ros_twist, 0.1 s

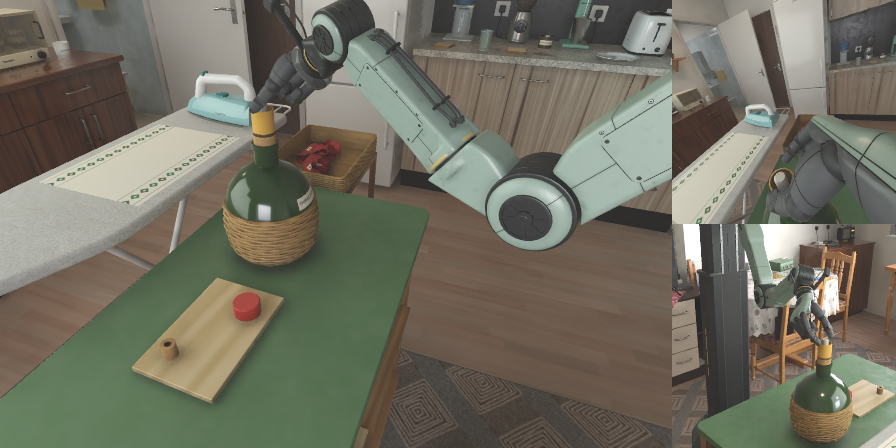R 784 -250 350, 72 11 -69, 12 -99 -3, 30, tips 19 22 148, 19 90 149, 8 53 86, -14 49 75. Camera 380 417 588, 30 -77 -56, -93 -36 1

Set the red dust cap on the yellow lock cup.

twist: {linear: {x: -0.069, y: 0.009, z: 0.069}, angular: {x: 0.00, y: 0.00, z: -0.09}}
gripper: {position: 0.044}
thumb: {thumb_x: 0.000, thumb_y: -0.033, thumb_z: -0.001}
index: {index_x: -0.005, index_y: 0.026, index_z: -0.002}
middle: {middle_x: 0.003, middle_y: 0.000, middle_z: 0.024}
ring: {ring_x: 0.000, ring_y: -0.003, ring_z: 0.011}
